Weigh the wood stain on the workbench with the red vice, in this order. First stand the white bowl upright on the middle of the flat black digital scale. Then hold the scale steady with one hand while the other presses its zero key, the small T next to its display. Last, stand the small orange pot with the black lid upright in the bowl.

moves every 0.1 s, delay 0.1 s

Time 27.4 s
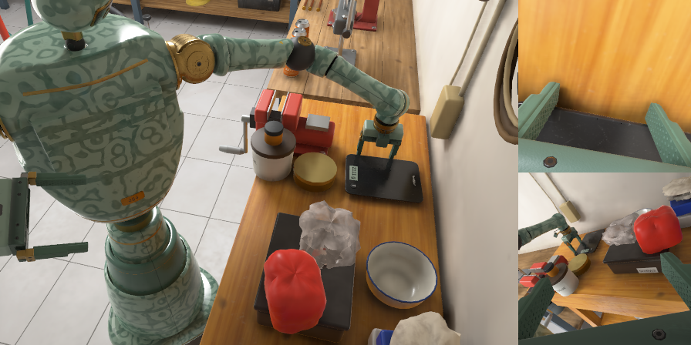C546 R438628350592525531524528407110e329656339 L599720477501600505599500483089e535642501

L494499462496503501500
L494499463498503500500
L493499463499502500500
L492499464
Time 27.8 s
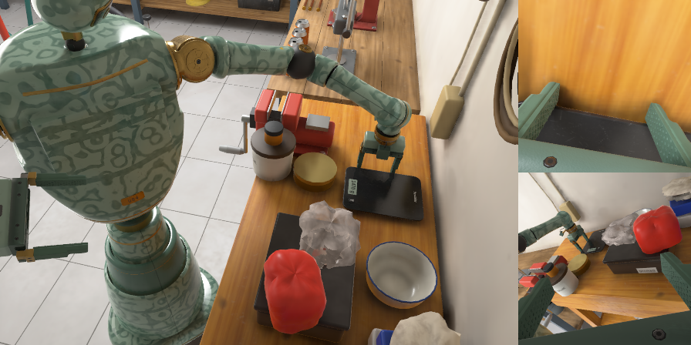C546 R438628350592525531523528407110e329656339 L597720464500600501598500480089e535646497

L492499463
L492500464
L491500463
L491500465
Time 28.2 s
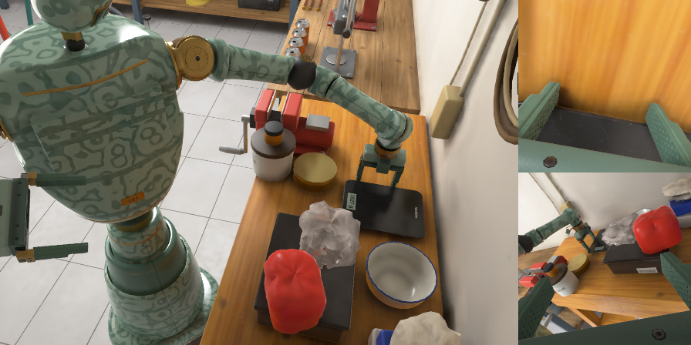C546 R438628350592525531524528407110e329656339 L594720448500600501598500480089e537652489

R499500499 L493500470
L495499477
L497499487
hold
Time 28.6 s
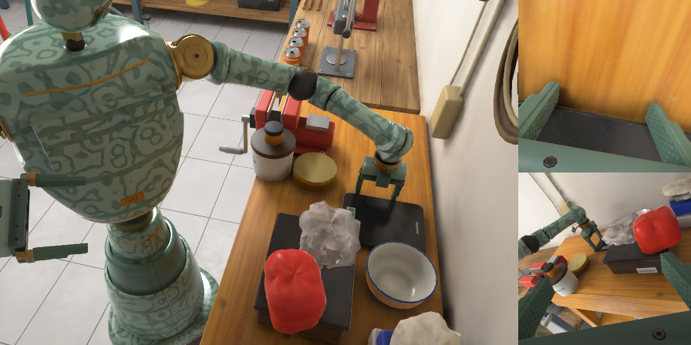C546 R438628350592525531524528407110e329656339 L591720438500600501598500479089e537654484

L499500499
hold
L499499500
L499495501
